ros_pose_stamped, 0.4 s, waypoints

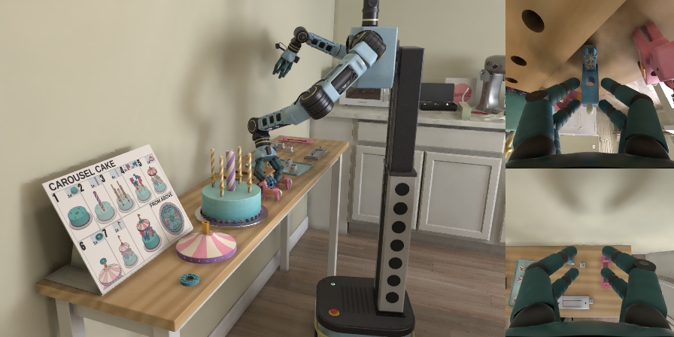R 447 -453 1243, 48 -13 -87, -26 -97 0, 34, tips 19 -25 131, 19 25 131, -19 25 131, -19 -25 131. L 411 286 914, -26 45 -86, -86 -51 0, 28, tips 19 23 131, 19 -22 131, -19 -22 131, -19 21 131. Base. Camera 235 1983 1483, 14 -95 -29, -99 -14 0
right_pose: {position: {x: 0.4469, y: -0.4533, z: 1.2433}, orientation: {x: 0.958, y: -0.124, z: 0.258, w: 0.034}}
right_gripper: {position: 0.0340}
right_thumb: {thumb_x: 0.0186, thumb_y: -0.0251, thumb_z: 0.1312}
right_index: {index_x: 0.0186, index_y: 0.0250, index_z: 0.1314}
right_middle: {middle_x: -0.0186, middle_y: 0.0250, middle_z: 0.1314}
right_ring: {ring_x: -0.0186, ring_y: -0.0251, ring_z: 0.1314}
left_pose: {position: {x: 0.4110, y: 0.2857, z: 0.9143}, orientation: {x: -0.836, y: 0.479, z: 0.233, w: 0.133}}
left_gripper: {position: 0.0283}
left_thumb: {thumb_x: 0.0186, thumb_y: 0.0230, thumb_z: 0.1310}
left_index: {index_x: 0.0186, index_y: -0.0215, index_z: 0.1306}
left_middle: {middle_x: -0.0186, middle_y: -0.0216, middle_z: 0.1307}
left_ring: {ring_x: -0.0186, ring_y: 0.0214, ring_z: 0.1306}
base: {forward: 0.0000, left: 0.0000, turn_left: 0.000}

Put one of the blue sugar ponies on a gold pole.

right_pose: {position: {x: 0.4466, y: -0.4531, z: 1.2434}, orientation: {x: 0.958, y: -0.124, z: 0.258, w: 0.034}}
right_gripper: {position: 0.0344}
right_thumb: {thumb_x: 0.0186, thumb_y: -0.0254, thumb_z: 0.1313}
right_index: {index_x: 0.0186, index_y: 0.0254, index_z: 0.1314}
right_middle: {middle_x: -0.0186, middle_y: 0.0254, middle_z: 0.1314}
right_ring: {ring_x: -0.0186, ring_y: -0.0254, ring_z: 0.1314}
left_pose: {position: {x: 0.4104, y: 0.2860, z: 0.9112}, orientation: {x: -0.836, y: 0.479, z: 0.231, w: 0.133}}
left_gripper: {position: 0.0304}
left_thumb: {thumb_x: 0.0186, thumb_y: 0.0205, thumb_z: 0.1310}
left_index: {index_x: 0.0186, index_y: -0.0217, index_z: 0.1314}
left_middle: {middle_x: -0.0186, middle_y: -0.0239, middle_z: 0.1312}
left_ring: {ring_x: -0.0186, ring_y: 0.0237, ring_z: 0.1311}
base: {forward: 0.0000, left: -0.0001, turn_left: 0.000}
